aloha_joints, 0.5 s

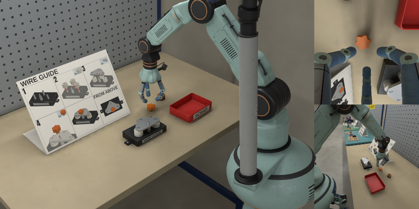R joints 0 33 96 1 45 -149, 517 -2 78, 0 1 -100, -85 53 1, 44, tips 0 -30 146, 26 15 146, -26 15 146. Torso joints 289. Base. Camera -558 1183 1046, 56 -64 -53, -76 -66 -1
[0.008, 0.572, 1.670, 0.014, 0.779, -2.598, 0.31, 0.000, -0.030, 0.146, 0.026, 0.015, 0.146, -0.026, 0.015, 0.146, 0.289, 0.000, 0.000, 0.000]

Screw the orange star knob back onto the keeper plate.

[0.030, 0.621, 1.642, 0.008, 0.753, -2.809, 0.32, 0.000, -0.031, 0.147, 0.026, 0.015, 0.146, -0.027, 0.016, 0.147, 0.289, 0.000, 0.000, 0.000]
